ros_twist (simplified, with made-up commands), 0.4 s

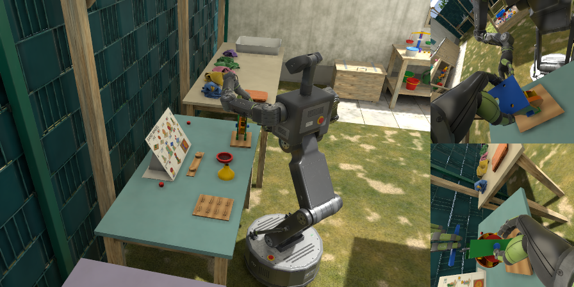R 426 -57 146, 65 76 0, 66 -56 -50, 33, tips 15 23 124, 24 71 126, 7 71 125, -10 40 66, -22 39 59. L 513 20 242, -1 3 -100, 65 76 1, 78, tips 15 -2 125, 23 -96 126, 7 -95 125, -10 -43 56, -22 -42 50. Base. Camera -1194 1392 1282, 71 -48 -52, -55 -84 2

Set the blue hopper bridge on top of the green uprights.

right_twist: {linear: {x: -0.001, y: 0.001, z: 0.000}, angular: {x: 0.00, y: 0.00, z: 0.00}}
right_gripper: {position: 0.033}
right_thumb: {thumb_x: 0.000, thumb_y: 0.000, thumb_z: 0.000}
right_index: {index_x: 0.000, index_y: 0.000, index_z: 0.000}
right_middle: {middle_x: 0.000, middle_y: 0.000, middle_z: 0.000}
right_ring: {ring_x: 0.000, ring_y: 0.000, ring_z: 0.000}
right_little: {little_x: 0.000, little_y: 0.000, little_z: 0.000}
left_twist: {linear: {x: -0.001, y: 0.000, z: -0.004}, angular: {x: 0.00, y: 0.01, z: -0.01}}
left_gripper: {position: 0.063}
left_thumb: {thumb_x: 0.000, thumb_y: 0.000, thumb_z: 0.000}
left_index: {index_x: 0.000, index_y: 0.000, index_z: 0.000}
left_middle: {middle_x: 0.000, middle_y: 0.000, middle_z: 0.000}
left_ring: {ring_x: 0.000, ring_y: 0.000, ring_z: 0.000}
left_little: {little_x: 0.000, little_y: 0.000, little_z: 0.000}
cmd_vel: {linear: {x: 0.000, y: 0.000}, angular: {z: 0.000}}
